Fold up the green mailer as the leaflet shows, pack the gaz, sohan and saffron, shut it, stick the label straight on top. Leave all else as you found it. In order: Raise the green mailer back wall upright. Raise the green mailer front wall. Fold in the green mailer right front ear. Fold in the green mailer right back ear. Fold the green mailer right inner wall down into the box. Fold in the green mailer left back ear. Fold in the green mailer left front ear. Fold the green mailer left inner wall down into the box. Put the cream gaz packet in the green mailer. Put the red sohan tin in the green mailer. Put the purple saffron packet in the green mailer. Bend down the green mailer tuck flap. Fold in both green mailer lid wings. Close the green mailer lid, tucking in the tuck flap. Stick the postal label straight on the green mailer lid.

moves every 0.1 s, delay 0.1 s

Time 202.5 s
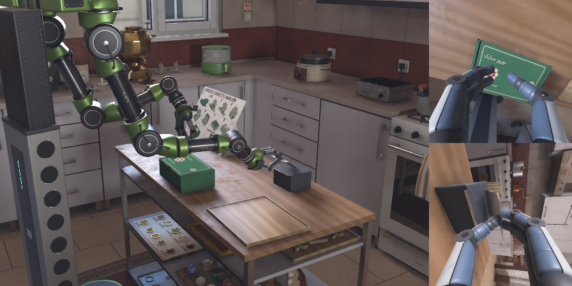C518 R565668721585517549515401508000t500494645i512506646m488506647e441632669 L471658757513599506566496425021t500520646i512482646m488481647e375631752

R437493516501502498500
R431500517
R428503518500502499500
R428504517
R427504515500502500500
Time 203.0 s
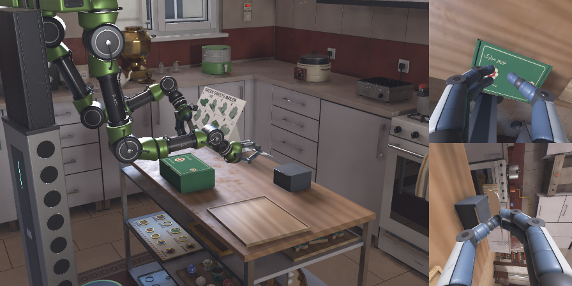C518 R542663726587514547513401507000t500494645i512506646m488506647e421636664 L471658757513599506566496425021t500520646i512482646m488481647e375631752

R427504513
R427504511
R426503510
R426503508501500499500
R426502507
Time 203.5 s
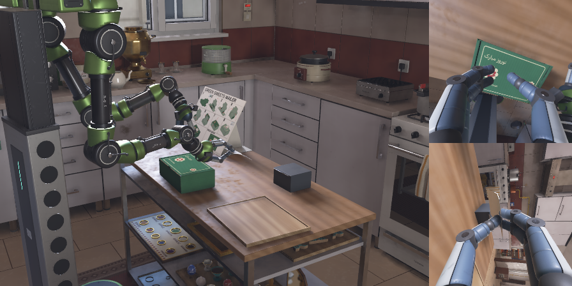C518 R510664731588515545513401507000t500494645i512506646m488506647e402636649 L471658758513599506566496425021t500520646i512482646m488481647e375631752

R426502505
R427501505500500500500
R427501504
R427501504
R427501503t500518490i500486493m500482491
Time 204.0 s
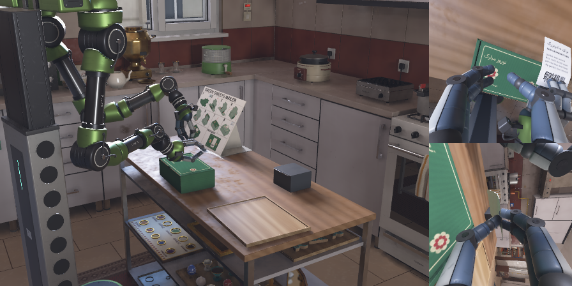C518 R481664733588515545513401507000t500494645i512506646m488506647e403632632 L471658758513599506566496425021t500520646i512482646m488481647e375631752

R439501503
R460501502
hold
hold
hold
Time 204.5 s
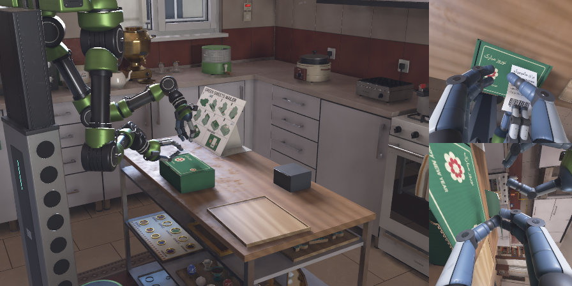C518 R462664733588514545513401506000t500494645i512506646m488506647e411631626 L471658758513599506566496425021t500520646i512482646m488481647e375631752

hold
hold
hold
R506506506499500503500
R512510510497500505500
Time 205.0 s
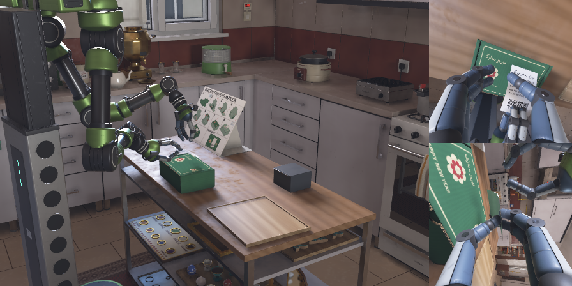C518 R462664733588514545513401506000t500494645i512506646m488506647e411631627 L471658758513599506566496425021t500520646i512482646m488481647e375631752

R515514514496500508500
R515516514495500509500
R509518509495500510500
R503518504495500510500
R498518500493500513500
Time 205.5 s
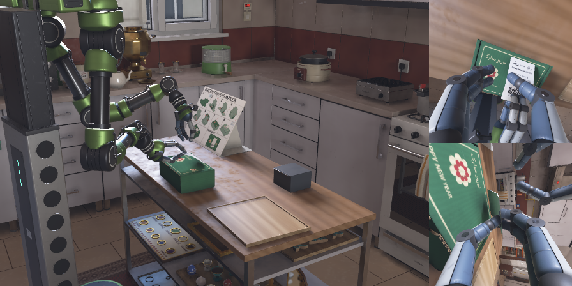C518 R466668737587524544521403511000t500494645i512506646m488506647e408633632 L471658758513599506566496425021t500520646i512482646m488481647e375631752

R495517498492500515500
R496512499493500513500
R497508500
hold
hold
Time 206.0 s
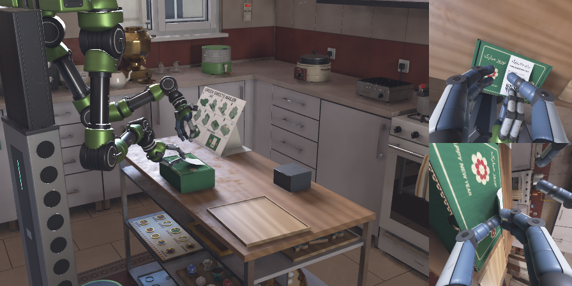C518 R465674736581541541537409519000t500494645i512506646m488506647e408634636 L471658758513599506566496425021t500520646i512482646m488481647e375631752

hold
hold
hold
R501501501
R500501501
hold
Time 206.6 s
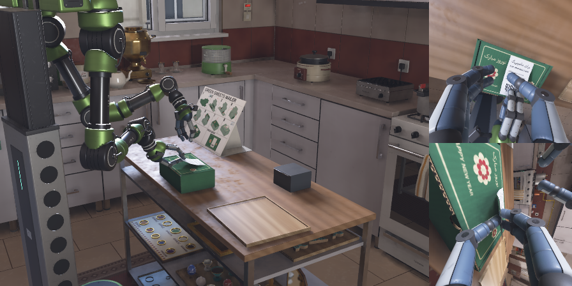C518 R464674736581542541538409519000t500494645i512506646m488506647e408634636 L471658758513599506566496425021t500520646i512482646m488481647e375631752

hold
Rm500481490
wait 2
L512515489499507503500
L523528477498514506500
L532539467498519509500
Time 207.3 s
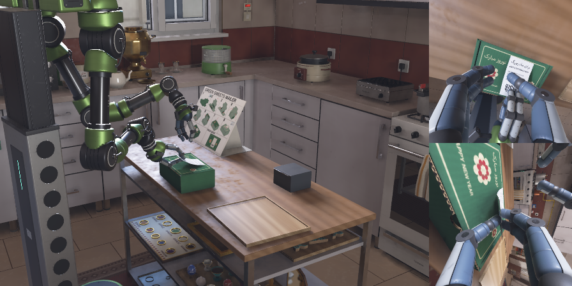C518 R464674736581542541537409519000t500494645i512506646m488505647e408634636 L472660756512599506564497424021t500520646i512482646m488481647e378630752

L534543466498520509500
L526543474498516506500
L516541484
L507533493499505501500
L503526498
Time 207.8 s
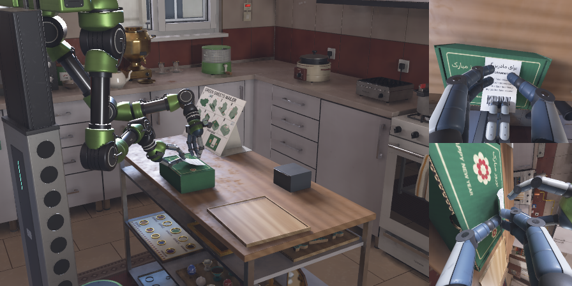C518 R464674736581542541538409519000t500494645i512506646m488505647e408634636 L482675745503600502547500412021t500520646i512482646m488481647e389624751

L502520501
L502517502
hold
L501513502
R501501501 Lt500500501
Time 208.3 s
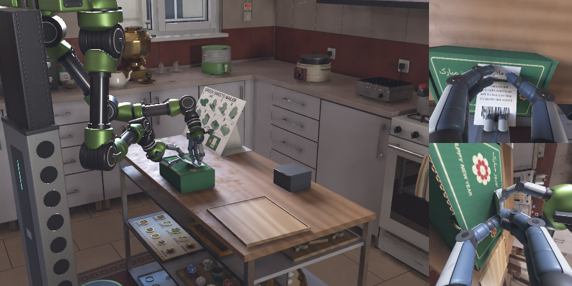C518 R464674736581542541537409519000t500494645i512506646m488506647e408634636 L482679745503600502546500411021t500519645i512482646m488481646e390624751

Lt500499500i500501500m500501500
Lt500496499i500504499m500504499
Lt500495499
Li500504499
Lt500496499i500503500m500503500
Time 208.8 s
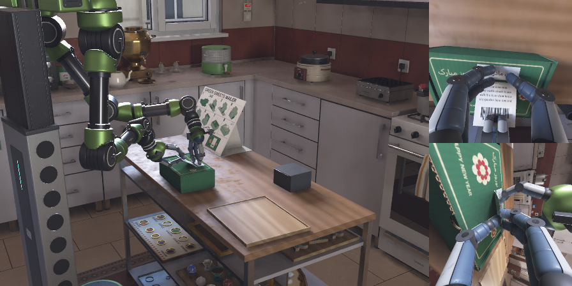C518 R464674736581542541537409519000t500494645i512506646m488506647e408634636 L482679745504600501546499411016t500517644i512484645m488484645e390624751

hold
Lt500498500i500501500m500501500
Lm500500501
Lt500500501i500499501
Rt500514493i500489495m500485492 Lt500501501i500498501m500499501
Rt500505498i500496499m500495498 Lt500502501
Rt500499500i500501500m500501500 Lm500498501
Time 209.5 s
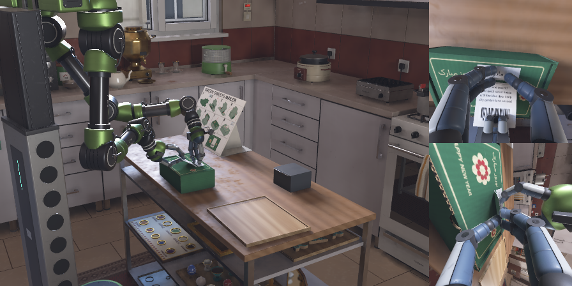C518 R464674736581542541537409519000t500494645i512506646m488506647e408634636 L482679745504600502546500411012t500515643i512486645m488485645e390624751

Rt500498500i500502500m500502500 Li500497501
Rt500497500i500503500m500503500 Lt500503502
Rt500496500i500505500m500504500
Rt500490500i500509500m500510500 Lt500502501i500498501
Rt500489500i500507500m500508500
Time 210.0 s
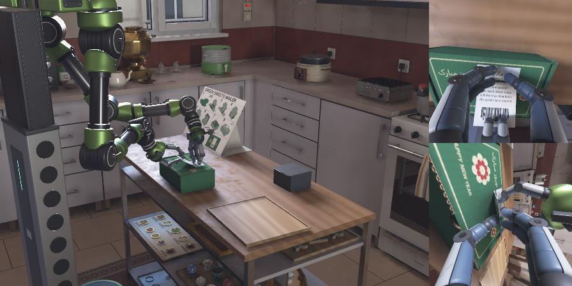C518 R464674736581542541537409519004t500489645i512510646m488510647e408634636 L482679745504600501546500411012t500515643i512486645m488485645e390624751

Rt500490500
Rt500493500i500502501
hold
Rt500499500 Lm500499501
Lt500501501
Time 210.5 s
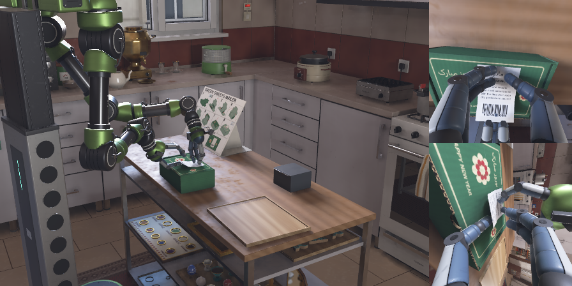C518 R464674736581542541537409519022t500477645i512517647m488517647e408634636 L482679745504600502546500411013t500515643i512486645m488485644e390624751

Rt500502500
Rt500503500
hold
Rt500503501
hold
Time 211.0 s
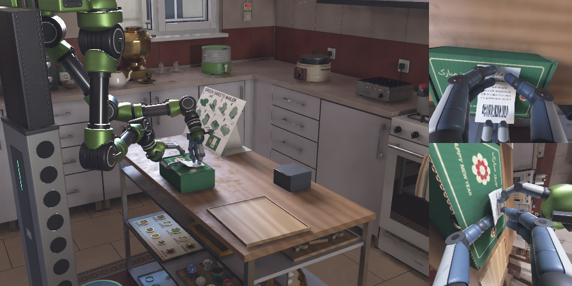C518 R464674736581542541537409519020t500480645i512517647m488517647e408634636 L482679745504600502546500411013t500515643i512486645m488485644e390624751

hold
Rt500502500
R502503502
hold
hold
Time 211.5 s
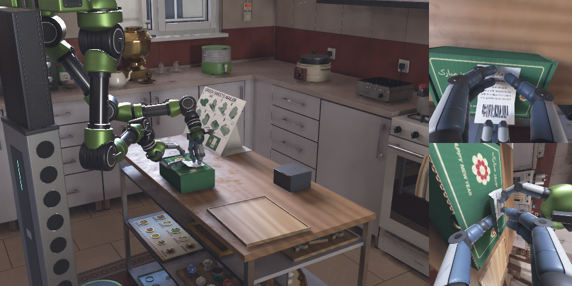C518 R464674736581542541537409519017t500483646i512517647m488517647e408634636 L482679745504600502546500411013t500515643i512486645m488485644e390624751

Rt500500499
hold
Rt500499499
hold
Rt500499500 L500509502
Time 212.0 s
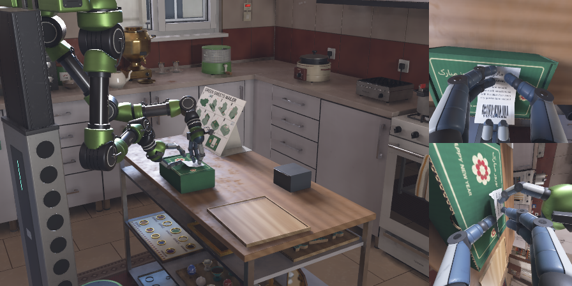C518 R464674736581542541537409519017t500483645i512517647m488517647e408634636 L482679745504600502546500411013t500515643i512486645m488485644e390624751

L500505502
L500500502
R501502501 L500496502
Rt500499501 L494493499t500502501m500499501
L485492493m500499501
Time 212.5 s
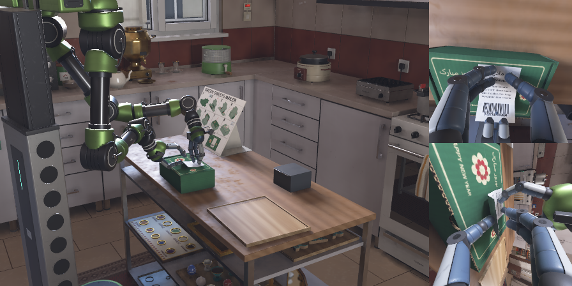C518 R465674736581542541538409519018t500482645i512517647m488517647e408634636 L482678745503600502546500411015t500516644i512484645m488484645e390624751

L480498490t500504501i500497501m500497501
L484507492t500503501m500498501
Rt500501500 L492514497
L499518500
L501517501
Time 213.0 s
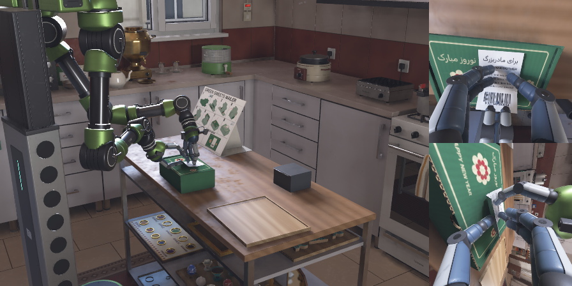C518 R464674736581542541537409519019t500481646i512517647m488517647e408634636 L476679742503600502546500411020t500519645i512482646m488482646e384627749

hold
Rt500504499 Lt500501501
Rt500505498
hold
Rt500506498 Lt500502501
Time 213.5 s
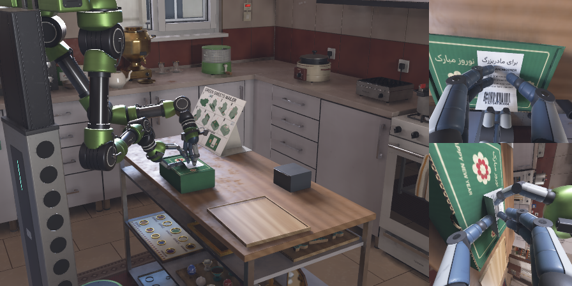C518 R464674736581542541537409519020t500479647i512517647m488517647e407634636 L477679742504600502546500411020t500518645i512481646m488481646e385627750

Rt500506498 Lt500502502
Rt500506498 Lm500500502
Lt500503502i500500501
Rt500506497
Rt500506497
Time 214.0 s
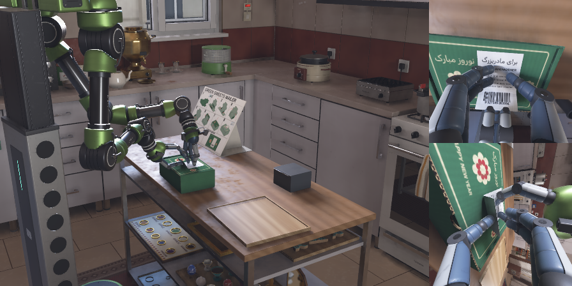C518 R464674736581542541537409519019t500481646i512517647m488517647e407634636 L477679742503600501546500411020t500518645i512482647m488482646e385627750

R500501501t500506497
R499501500 Lt500504502
R497501499t500506498
R496501499
R496501499 Li500499500m500499502
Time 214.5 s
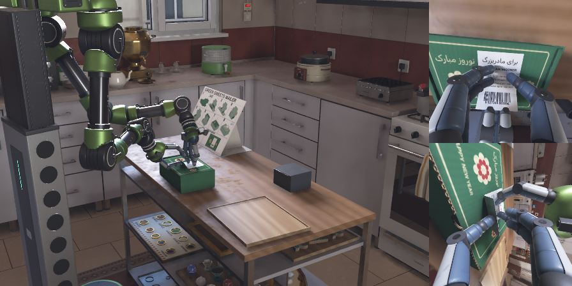C518 R464674736581542541537409519019t500481645i512517647m488517647e408633635 L477679742503600501546500411020t500519645i512482647m488482646e385627750

R496500499
Rt500507498 Lt500505502
hold
R499501500
R502502501t500508497 L502502501500500500500m500498501
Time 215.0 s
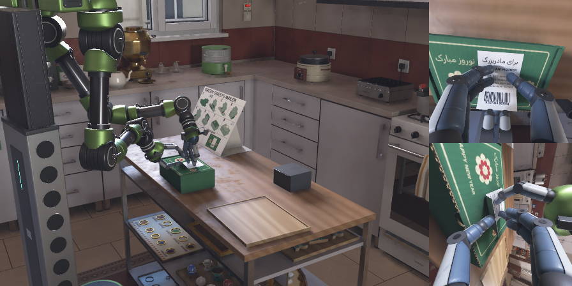C518 R463674735581542541537409519019t500481646i512517647m488517647e408633635 L477679742503600501546500411020t500519646i512481647m488482647e385627750

Lt500505501
Lt500505501
Rt500504498
Rt500502499
Lt500498500
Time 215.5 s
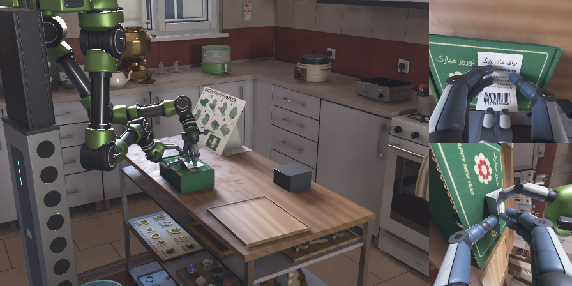C518 R463674735581542541538409519013t500486644i512517647m488517647e408633635 L477679742503600501546500411025t500523647i512481647m488481647e384627749

R500502501t500499501 L500506502t500497499
R498502500 L500512503t500496499
R496502500t500498501 L500516503t500497499m500499500
R495502499 L500516503
R495502499t500499500 L500516503
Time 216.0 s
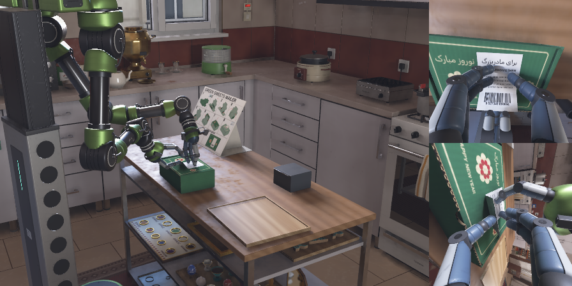C518 R462674735581542541537409519017t500483646i512517647m488517647e408633634 L477679742504600501546499411023t500521646i512481647m488481646e384627750

R496502500 Lt500498500i500501500
R496501500t500502499 Lm500500501
R496501500 Lt500497500
R495501499t500504498
R495501499t500505498
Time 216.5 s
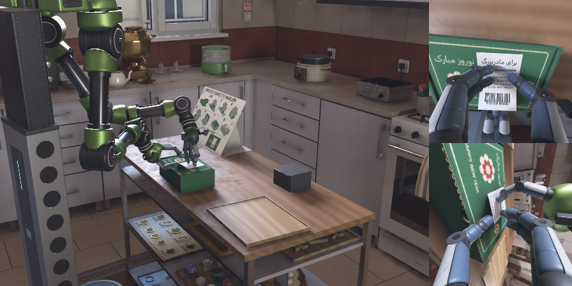C518 R461674734581542541537409519021t500479647i512517647m488517647e408633633 L477679742504600501546499411023t500521645i512481647m488481646e385627750

R494501499t500506498
R494500499t500507498 Lm500501502
R493500498t500508497 Lt500496500
R493500498t500505498
R497502499t500499500 Li500501500
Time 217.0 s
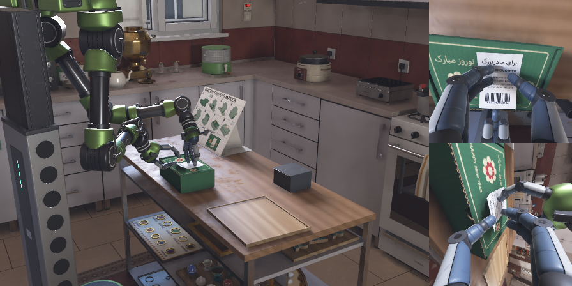C518 R458674733581542541537409519015t500485644i512517647m488517647e409632631 L477679742504600501546499411022t500521646i512482647m488481646e385627750

Rt500497501
R501503501 Lt500495500
Li500499500
hold
Lt500495499
hold
R498501500500500500500
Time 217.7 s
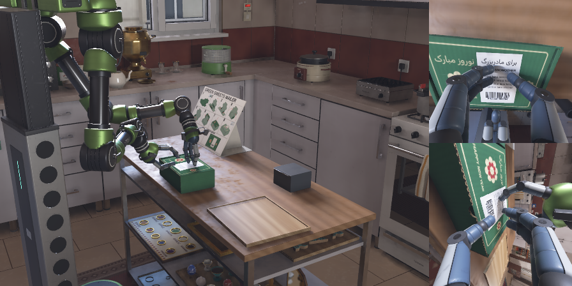C518 R457674732581542541537409519017t500482645i512517647m488517647e409632631 L477679742504600501546499411021t500519646i512481647m488481646e385627750

R485498493501500498500 Lm500501501
R475494482502499496500 L499515502
R475490468503499493500 L499511502m500501502
R486488456505499491500 L499507502t500497500
R502487448506500489500 L500503502
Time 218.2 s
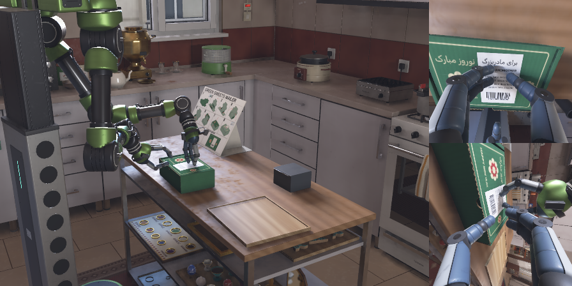C518 R450671724583536543532407517018t500482645i512516647m488517647e415628621 L477679743503600501546499411018t500517645i512481647m488483646e385627750

R515486444506500488500 L497501500t500499500m500499502
R522486441506500487500 L487500494t500501500
R523487446506500488500 L479503490t500503500m500497501
R517491462504500491500 L481509491
L488513495t500502500m500498499
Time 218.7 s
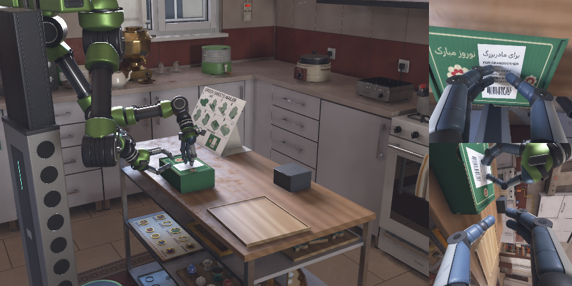C518 R455665704587520545518402509018t500482645i512516647m488517647e417617602 L473679741503600501546500411019t500518645i512481647m488482648e381629749

L496513499
L499511501
L500505501
L496500499t500501501
R505503502 L487500494i500500501m500497501
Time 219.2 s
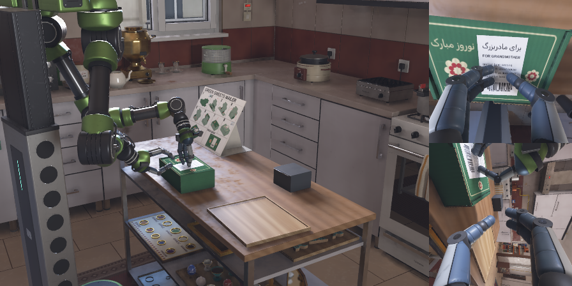C518 R456664701588517545515401508018t500482645i512516647m488517647e417613598 L471679740504600501546500411020t500519645i512481646m488483646e379630748

L480502491
L482508492i500501500m500499500
L489512496m500501500
R504502502 L496513499
L499511501
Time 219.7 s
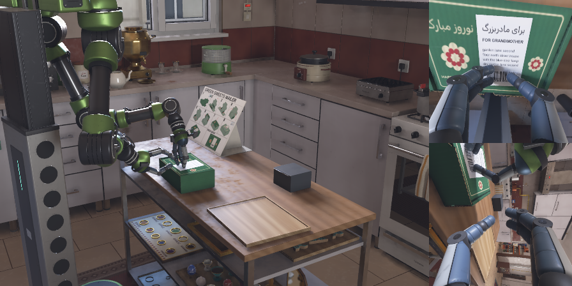C518 R456664701588517545515401508018t500482645i512516647m488517647e417613598 L466679737504600501546499411021t500519646i512482647m488481646e373632747

L499505501
L499498501
L499486501
L500478501
L501480501
